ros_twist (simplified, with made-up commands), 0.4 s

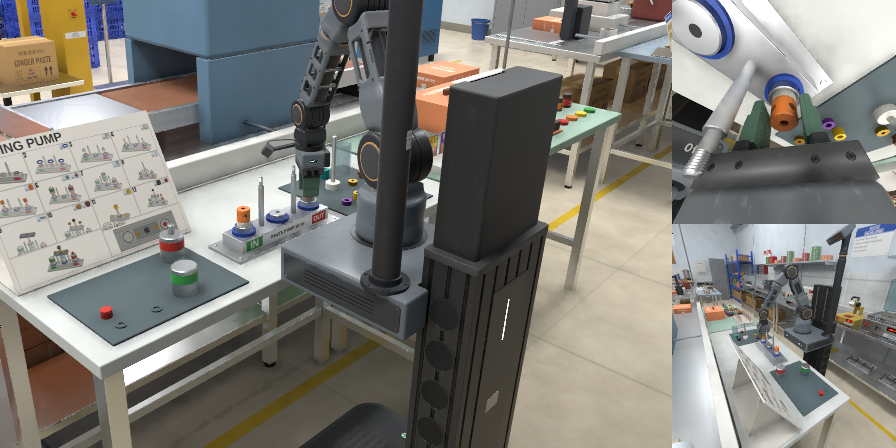R 377 -93 84, 0 0 -100, 81 -58 0, 37. Base. Camera -704 1056 730, 59 -69 -43, -75 -66 4

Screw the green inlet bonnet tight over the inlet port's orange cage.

twist: {linear: {x: 0.000, y: 0.000, z: 0.075}, angular: {x: 0.00, y: 0.00, z: 0.00}}
gripper: {position: 0.037}
cmd_vel: {linear: {x: 0.000, y: 0.000}, angular: {z: 0.000}}
